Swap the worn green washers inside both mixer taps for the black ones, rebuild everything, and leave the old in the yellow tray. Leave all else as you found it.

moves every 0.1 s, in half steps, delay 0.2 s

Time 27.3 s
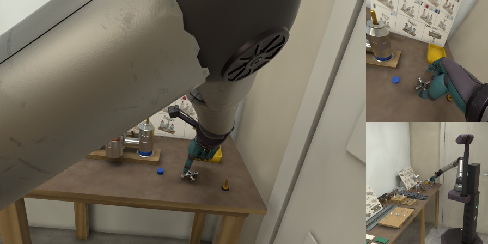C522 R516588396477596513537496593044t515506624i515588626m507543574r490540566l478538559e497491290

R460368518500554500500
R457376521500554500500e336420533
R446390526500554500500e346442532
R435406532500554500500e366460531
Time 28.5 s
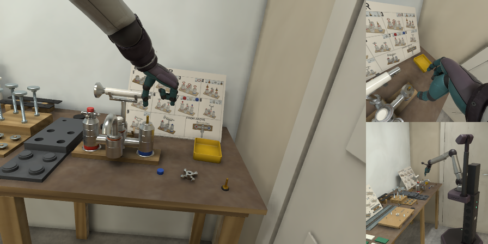C522 R486555413495597525595497532046t515505624i515589626m507543574r490540566l478538559e443471311

R483562507501530498500
hold
hold
hold
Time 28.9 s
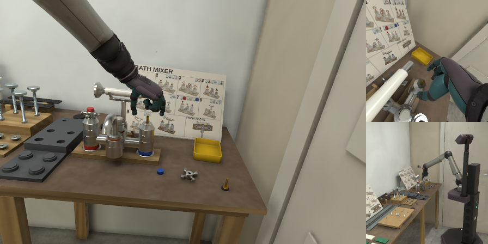C522 R481566416501597526599496511046t515505624i515589626m507543574r490540566l478538559e439475321

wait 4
R501500496
hold
R503500497
hold
hold
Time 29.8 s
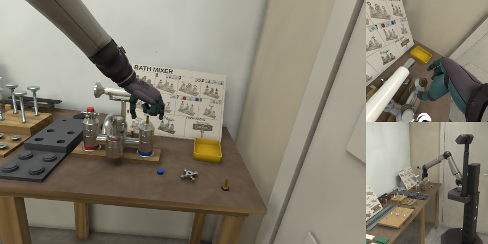C522 R481567416502597526599496509046t515505624i515589626m507543574r490540566l478538559e439475321

R501514498t500504500i500496500
R501528498
R501540498i500499500
R503540499t500509500i501494500m500500499r500500499l501501499
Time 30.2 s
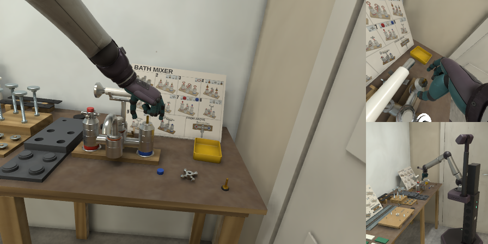C522 R481569416502597526599496509042t515508624i515586626m507543574r490540566l478538559e439476322

R503536499t500504500i500497500m499500500r499500500l501501500
R501530496t500498500i500500499r500500501
R501524498i500503500m500500501r500500501l500500501
R501514496i500502500
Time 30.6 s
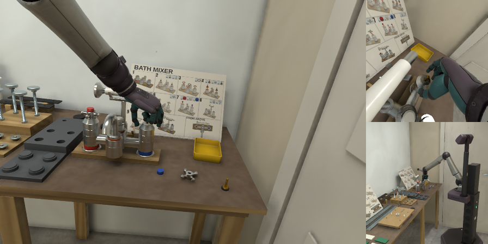C522 R481575416502597526599496509036t515512624i515583625m506543574r490540566l479539559e439478325

R501508496
hold
hold
hold
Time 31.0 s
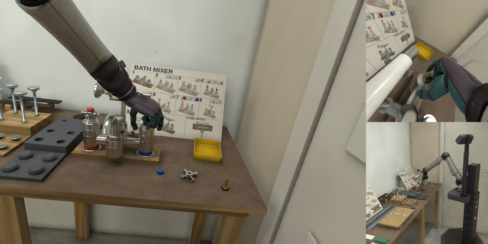C522 R481577416502597526599496509040t515509624i515585625m506543574r490540566l479539560e438478326

Rt500506500i500495500
hold
Ri500495500
Rt500504500i500495500
Ri500495500
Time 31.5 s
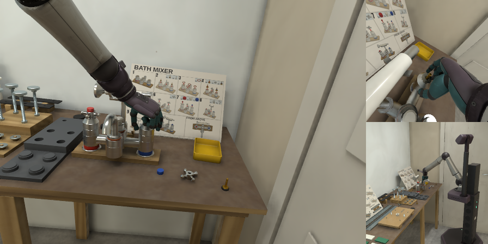C522 R481577416502597526599496509033t515514624i515580625m506543574r490540566l479539560e438478326

Rt500499500i500495500
Rt500499500i500499500
Rt500506499i500494499m500500499r500500499l500500499
Rt501513498i501488498m500500497r500500497l500500497
Rt501517498i502485497l501500497
